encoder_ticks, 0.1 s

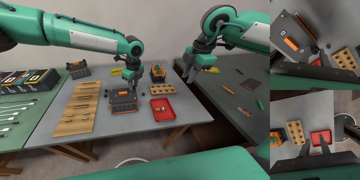R joints 129 63 -103 122 -63 100 -31, 429 -298 204, 0 0 -100, -100 0 0, 31. L joints 122 9 -110 98 120 -73 120, 500 -58 118, 0 0 -100, 65 -76 0, 29. Torso joints 522. Base. Head -8 45. Camera 135 -14 456, 70 -10 -71, -14 -99 0
3517,2770,880,3441,1327,3186,1696,31,3435,2145,792,3165,3416,1220,3411,29,522,0,0,2048,1954,2556

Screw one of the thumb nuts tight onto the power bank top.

3516,2770,880,3442,1326,3185,1697,31,3473,2132,748,3167,3460,1261,3697,0,523,0,0,2048,1956,2556
